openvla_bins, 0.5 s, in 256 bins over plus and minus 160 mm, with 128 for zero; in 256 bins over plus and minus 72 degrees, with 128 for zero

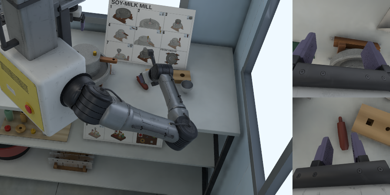R 0 -95 1847, -40 7 91, 85 -35 40, 40. L -355 -343 1900, -8 66 75, 99 12 1, 94. Base. Camera 2197, 8 -66 -75

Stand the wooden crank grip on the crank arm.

124 143 152 128 127 127 107 128 128 128 128 128 128 255 128 128 128
